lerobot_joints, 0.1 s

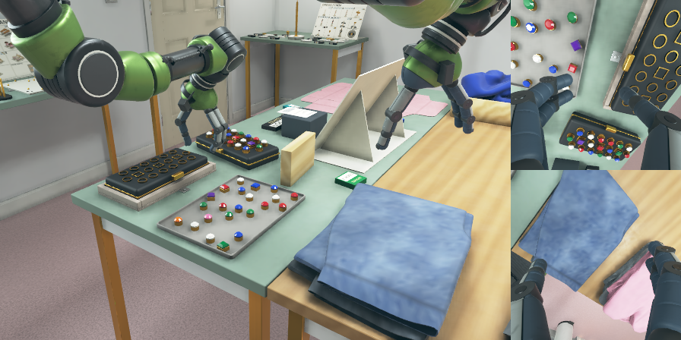R joints -13 58 32 25 -111 38, 724 -21 261, 19 6 -98, 91 -39 15, 126, tips 0 -75 146, 12 74 147, -12 74 147. L joints 19 24 70 -40 -100 -84, 552 456 131, -1 0 -100, -50 87 1, 60, tips 0 39 145, 12 -38 146, -12 -38 146. Torso joints 715. Camera 108 -409 503, 52 74 -42, 82 -57 -1
{"right_j1.pos": -13.4, "right_j2.pos": 57.9, "right_j3.pos": 32.3, "right_j4.pos": 24.7, "right_j5.pos": -111.1, "right_j6.pos": 38.3, "right_grip.pos": 100, "right_thumb_x.pos": 0.0, "right_thumb_y.pos": -74.8, "right_thumb_z.pos": 145.6, "right_index_x.pos": 11.5, "right_index_y.pos": 73.6, "right_index_z.pos": 146.7, "right_middle_x.pos": -11.5, "right_middle_y.pos": 73.6, "right_middle_z.pos": 146.7, "left_j1.pos": 18.8, "left_j2.pos": 24.2, "left_j3.pos": 69.8, "left_j4.pos": -40.1, "left_j5.pos": -100.1, "left_j6.pos": -84.1, "left_grip.pos": 47, "left_thumb_x.pos": 0.0, "left_thumb_y.pos": 39.5, "left_thumb_z.pos": 145.4, "left_index_x.pos": 11.5, "left_index_y.pos": -37.5, "left_index_z.pos": 146.3, "left_middle_x.pos": -11.5, "left_middle_y.pos": -37.5, "left_middle_z.pos": 146.3, "t1.pos": 714.9}

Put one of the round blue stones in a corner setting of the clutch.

{"right_j1.pos": -13.4, "right_j2.pos": 58.1, "right_j3.pos": 31.7, "right_j4.pos": 24.6, "right_j5.pos": -110.8, "right_j6.pos": 38.1, "right_grip.pos": 100, "right_thumb_x.pos": 0.0, "right_thumb_y.pos": -74.8, "right_thumb_z.pos": 145.6, "right_index_x.pos": 11.5, "right_index_y.pos": 73.6, "right_index_z.pos": 146.8, "right_middle_x.pos": -11.5, "right_middle_y.pos": 73.6, "right_middle_z.pos": 146.8, "left_j1.pos": 17.3, "left_j2.pos": 24.9, "left_j3.pos": 68.5, "left_j4.pos": -40.1, "left_j5.pos": -99.5, "left_j6.pos": -84.1, "left_grip.pos": 46, "left_thumb_x.pos": 0.0, "left_thumb_y.pos": 37.5, "left_thumb_z.pos": 145.4, "left_index_x.pos": 11.5, "left_index_y.pos": -36.5, "left_index_z.pos": 146.3, "left_middle_x.pos": -11.5, "left_middle_y.pos": -36.5, "left_middle_z.pos": 146.3, "t1.pos": 715.2}
